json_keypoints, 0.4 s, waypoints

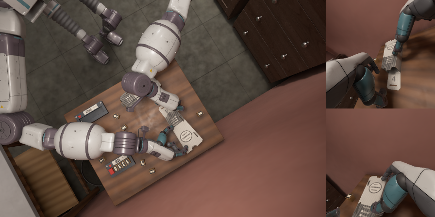R 906 -284 62, 23 68 -70, 95 -32 0, 57, tips 24 5 153, 22 111 154, 9 54 93. L 783 -171 40, 5 12 -99, -97 -24 -8, 34, tips 23 -20 140, 23 -95 140, 8 -54 92. Base. Camera 819 -268 1002, -5 6 -100, 82 57 0
{"right": {"points": [878.8, -364.8, 146.1, 869.8, -271.6, 61.9, 942.5, -295.9, 62.1], "thumb": [23.9, 5.4, 153.0], "index": [22.1, 110.9, 154.0], "middle": [8.6, 54.1, 92.9]}, "left": {"points": [777.3, -185.8, 159.1, 757.3, -177.6, 38.1, 809.6, -164.8, 42.3], "thumb": [23.1, -20.3, 140.4], "index": [23.4, -94.8, 139.9], "middle": [8.3, -54.4, 92.1]}, "base": [0.0, 0.0, 0.000]}

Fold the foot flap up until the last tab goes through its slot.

{"right": {"points": [879.8, -363.7, 136.6, 870.5, -270.8, 52.0, 943.1, -295.6, 51.6], "thumb": [19.3, 5.5, 153.1], "index": [19.3, 111.0, 153.8], "middle": [8.7, 54.1, 93.0]}, "left": {"points": [781.3, -182.1, 150.5, 762.1, -173.5, 29.5, 813.2, -161.9, 33.6], "thumb": [23.1, -21.2, 138.2], "index": [23.5, -93.5, 139.6], "middle": [8.5, -54.4, 91.5]}}
